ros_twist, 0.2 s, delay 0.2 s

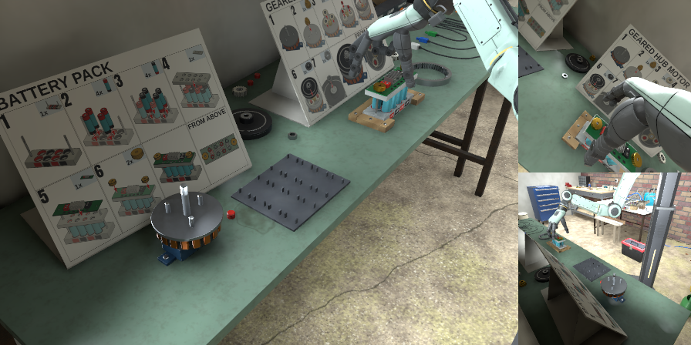R 563 277 121, 0 0 -100, 37 93 0, 112, tips 19 -11 148, 31 121 150, 8 120 150, -13 48 80. Base. Camera -537 393 642, 79 12 -60, 14 -99 -1

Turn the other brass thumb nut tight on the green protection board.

twist: {linear: {x: 0.000, y: 0.001, z: -0.007}, angular: {x: 0.00, y: 0.00, z: 0.31}}
gripper: {position: 0.084}
thumb: {thumb_x: 0.000, thumb_y: 0.006, thumb_z: -0.002}
index: {index_x: 0.000, index_y: -0.034, index_z: -0.003}
middle: {middle_x: 0.000, middle_y: -0.037, middle_z: -0.001}
ring: {ring_x: 0.000, ring_y: 0.000, ring_z: 0.000}
cmd_vel: {linear: {x: 0.000, y: 0.000}, angular: {z: 0.00}}
